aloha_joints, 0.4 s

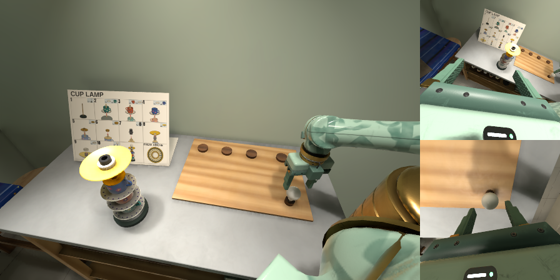R joints 97 112 -113 126 101 -85 -106, 239 -494 113, 0 1 -100, -57 -82 -1, 65. L joints 20 80 32 139 -104 85 -5, 385 278 469, 70 -48 -53, -56 -83 1, 110. Torso joints 331. Base. Head -39 40. Camera 134 -54 597, 59 -48 -64, -63 -78 0
[0.354, 1.389, 0.562, 2.425, -1.823, 1.489, -0.084, 1.00, 1.688, 1.961, -1.965, 2.191, 1.769, -1.477, -1.847, 0.59, 0.331, 0.000, 0.000, 0.000, -0.682, 0.699]

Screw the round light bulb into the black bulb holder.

[0.354, 1.390, 0.562, 2.424, -1.823, 1.489, -0.084, 1.00, 1.684, 1.949, -2.012, 2.176, 1.712, -1.414, -1.921, 0.59, 0.331, 0.000, 0.000, 0.000, -0.681, 0.699]
